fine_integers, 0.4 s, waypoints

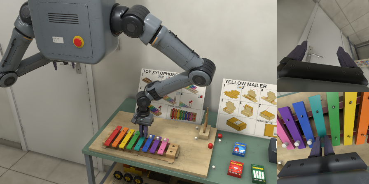R 145 -229 78, 0 0 -100, 0 100 0, 13. L 347 365 313, 39 27 -88, -57 82 0, 94. Base. Camera -972 -651 944, 83 33 -46, 36 -93 -3
14466,-22903,7820,0,31388,47,1274,34714,36508,31282,-7893,25409,2064,9400,0,0,0

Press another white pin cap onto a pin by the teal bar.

14448,-22892,7854,-3,31401,1,0,34756,36497,31306,-7892,25405,2059,9400,-9,-2,0
